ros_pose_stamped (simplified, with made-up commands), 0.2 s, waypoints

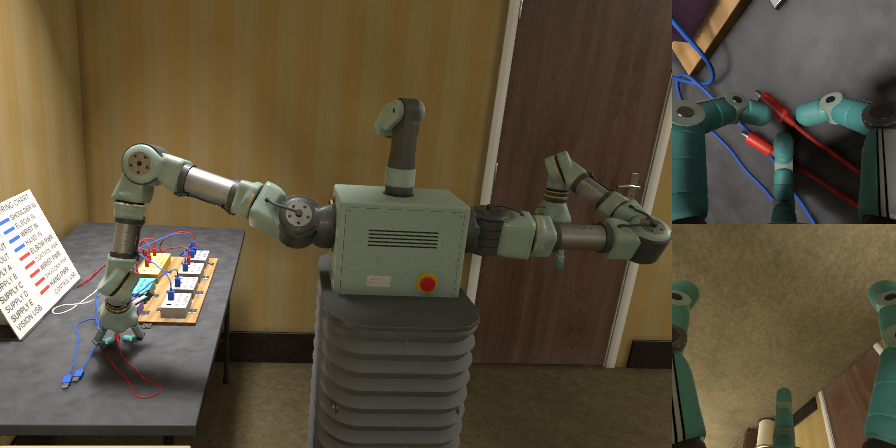R 231 -473 274, 0 0 -100, 100 0 0, 142, tips 0 -82 147, 71 41 147, -71 41 147. L 185 663 11, 48 18 -86, -10 -96 -26, 23, tips 0 20 132, 17 -10 132, -17 -10 132. Base. Camera -1120 253 719, 96 -10 -27, -8 -99 7
right_pose: {position: {x: 0.2311, y: -0.4734, z: 0.2739}, orientation: {x: -0.707, y: -0.708, z: 0.001, w: 0.001}}
right_gripper: {position: 0.1421}
right_thumb: {thumb_x: 0.0000, thumb_y: -0.0818, thumb_z: 0.1467}
right_index: {index_x: 0.0707, index_y: 0.0408, index_z: 0.1467}
right_middle: {middle_x: -0.0707, middle_y: 0.0408, middle_z: 0.1467}
left_pose: {position: {x: 0.1852, y: 0.6628, z: 0.0111}, orientation: {x: -0.960, y: 0.083, z: -0.240, w: 0.115}}
left_gripper: {position: 0.0232}
left_thumb: {thumb_x: 0.0000, thumb_y: 0.0196, thumb_z: 0.1322}
left_index: {index_x: 0.0171, index_y: -0.0098, index_z: 0.1322}
left_middle: {middle_x: -0.0168, middle_y: -0.0100, middle_z: 0.1321}
base: {forward: 0.0000, left: 0.0000, turn_left: 0.000}

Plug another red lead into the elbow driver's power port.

right_pose: {position: {x: 0.2320, y: -0.4736, z: 0.2736}, orientation: {x: -0.707, y: -0.708, z: 0.001, w: 0.001}}
left_pose: {position: {x: 0.1850, y: 0.6631, z: 0.0075}, orientation: {x: -0.960, y: 0.081, z: -0.243, w: 0.112}}
left_gripper: {position: 0.0238}
left_thumb: {thumb_x: 0.0000, thumb_y: 0.0199, thumb_z: 0.1318}
left_index: {index_x: 0.0175, index_y: -0.0101, index_z: 0.1325}
left_middle: {middle_x: -0.0174, middle_y: -0.0103, middle_z: 0.1325}
base: {forward: 0.0001, left: 0.0000, turn_left: 0.000}
